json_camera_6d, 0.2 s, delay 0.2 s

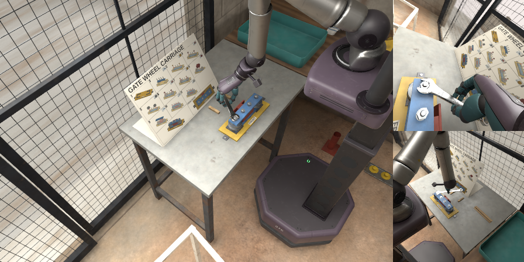R 135 -125 1318, 5 60 80, -97 23 -12, 13, tips 15 32 124, 24 60 126, 6 61 125, -10 44 56, -22 42 51. Base. Camera 1883, -6 -58 -81
{"arm": {"position": [0.135, -0.125, 1.318], "rotation": [0.253, 0.764, -0.593, -0.966, 0.230, -0.116], "gripper": 0.013, "thumb": [0.015, 0.032, 0.124], "index": [0.024, 0.060, 0.126], "middle": [0.006, 0.061, 0.125], "ring": [-0.010, 0.044, 0.056], "little": [-0.022, 0.042, 0.051]}, "base": [0.000, 0.000, 0.000]}

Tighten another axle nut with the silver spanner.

{"arm": {"position": [0.152, -0.128, 1.319], "rotation": [0.062, 0.799, -0.598, -0.997, 0.076, -0.002], "gripper": 0.001, "thumb": [0.019, 0.050, 0.118], "index": [0.022, 0.048, 0.122], "middle": [0.005, 0.055, 0.123], "ring": [-0.010, 0.044, 0.056], "little": [-0.022, 0.042, 0.051]}, "base": [0.000, 0.000, 0.000]}
